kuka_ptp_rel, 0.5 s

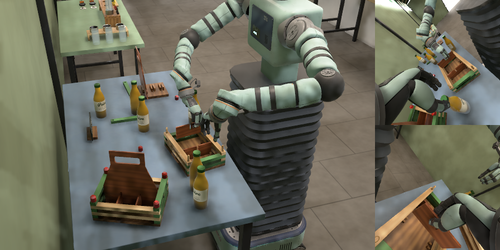R joints 57 17 -69 81 96 -62 -21, 376 96 126, 1 1 -100, -19 98 0, 0, tips 13 32 104, 18 45 105, 3 44 105. L joints 31 83 -40 100 137 -69 -45, 402 349 243, 0 0 -100, -27 96 0, 34, tips 13 -16 105, 18 -62 106, 4 -63 106. Torso joints 377. Base. Camera 802 1418 1019, -24 -81 -54, -96 29 -1

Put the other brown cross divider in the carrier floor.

R: PTP_REL {A1 -2.19, A2 -0.60, A3 0.43, A4 -1.57, A5 -0.55, A6 1.76, A7 -5.47}
L: PTP_REL {A1 -0.01, A2 -0.02, A3 0.00, A4 -0.07, A5 0.04, A6 -0.03, A7 -0.05}
L: GRIP(34.4)
